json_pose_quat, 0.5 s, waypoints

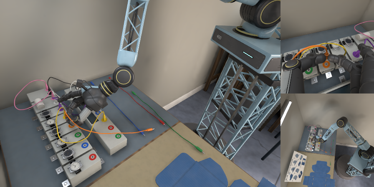R 899 162 110, 81 16 -57, 16 -99 -5, 3, tips 0 -16 159, 30 94 177, 0 11 162, -30 94 176. Base. Camera 756 662 612, -22 -76 -61, -97 21 9
{"arm": {"position": [0.899, 0.162, 0.110], "rotation": [0.059, -0.883, -0.059, -0.463], "gripper": 0.003, "thumb": [0.000, -0.016, 0.159], "index": [0.030, 0.094, 0.177], "middle": [0.000, 0.011, 0.162], "ring": [-0.030, 0.094, 0.176]}, "base": [0.000, 0.000, 0.000]}

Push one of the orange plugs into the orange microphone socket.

{"arm": {"position": [0.889, 0.164, 0.096], "rotation": [0.038, -0.876, -0.071, -0.475], "gripper": 0.000, "thumb": [0.000, -0.003, 0.152], "index": [0.030, 0.093, 0.177], "middle": [0.000, -0.009, 0.150], "ring": [-0.030, 0.093, 0.177]}}
